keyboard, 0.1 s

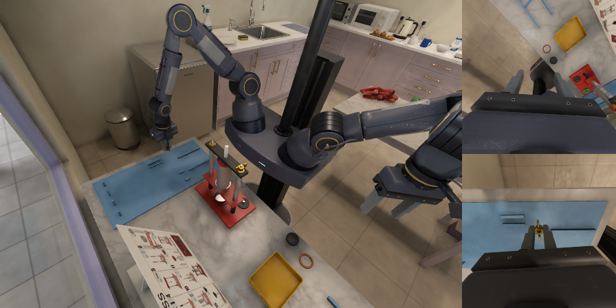R -242 692 728, 0 100 0, 71 0 71, 17. L 391 397 254, 0 100 0, -99 0 12, 63. Base. Camera 762, 7 70 72, 100 -9 0

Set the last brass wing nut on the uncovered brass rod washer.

R> d11 r18 s8 q4 x6
